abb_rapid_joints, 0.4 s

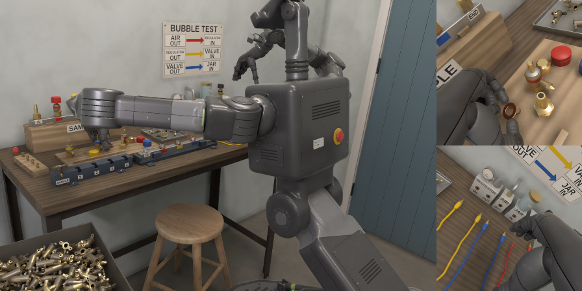R joints 120 58 -71 121 -96 98 -119, 452 -222 235, 0 0 -100, 100 0 0, 96, tips 15 -12 123, 21 106 124, 4 106 125, -13 107 122, -28 104 102. L joints 108 55 -110 74 127 -46 -21, 610 300 6, -14 -24 -96, -87 50 0, 15, tips 17 -26 107, 17 -68 108, 6 -44 74, -10 -40 66, -21 -39 60. Torso joints 167. Base. Camera -509 857 479, 67 -66 -35, -69 -73 6
T_ROB_R: MoveAbsJ [119.6,58.1,-71.0,121.4,-96.3,97.8,-118.6], vmax, fine, tool0;
T_ROB_R: g_MoveTo 96.0;
T_ROB_R: Set_thumb [14.9,-12.0,123.1];
T_ROB_R: Set_index [21.1,105.6,124.2];
T_ROB_R: Set_middle [3.9,106.3,125.3];
T_ROB_R: Set_ring [-12.6,106.7,121.6];
T_ROB_R: Set_little [-28.1,104.4,102.2];
T_ROB_L: MoveAbsJ [108.0,55.2,-110.3,74.4,126.8,-46.0,-21.4], vmax, fine, tool0;
T_ROB_L: g_MoveTo 14.6;
T_ROB_L: Set_thumb [17.0,-26.0,106.6];
T_ROB_L: Set_index [17.3,-67.6,107.9];
T_ROB_L: Set_middle [6.2,-43.6,74.4];
T_ROB_L: Set_ring [-9.7,-40.1,65.7];
T_ROB_L: Set_little [-21.5,-38.9,59.6];
Set_torso [166.7];
Set_base [0.0,0.0,0.0];

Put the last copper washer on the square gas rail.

T_ROB_L: g_MoveTo 7.8;
T_ROB_L: Set_thumb [17.8,-28.9,106.6];
T_ROB_L: Set_index [17.9,-59.9,107.9];
T_ROB_L: Set_middle [6.3,-43.7,74.6];
T_ROB_L: Set_ring [-9.8,-40.1,65.3];
T_ROB_L: Set_little [-20.9,-39.0,59.1];
Set_base [-0.2,-0.2,0.0];
